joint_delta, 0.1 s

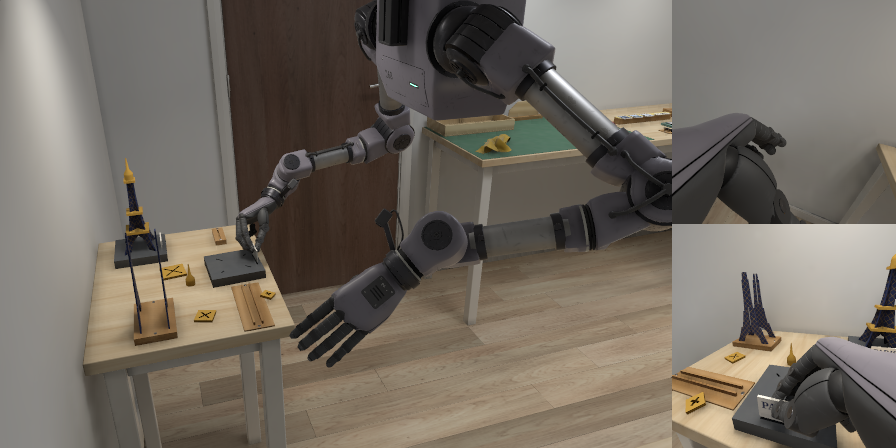R joints -24 23 110 67 -38 -9, 366 -232 55, 10 64 -76, 99 4 17, 0, tips 15 42 123, 21 54 125, 5 53 124, -12 43 55, -28 40 51. L joints -47 47 131 -6 -32 102, 348 331 192, 37 -53 -77, -82 -58 0, 96, tips 15 12 123, 26 -105 124, 5 -106 125, -16 -106 122, -40 -102 103. Torso joints 639. Base. Camera 557 1052 700, -28 -87 -41, -95 31 -1

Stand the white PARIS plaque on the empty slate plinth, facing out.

R503498492508500482500t506534480i498477488m500483490r500499501l500500500 L500501500499500501500t500500500
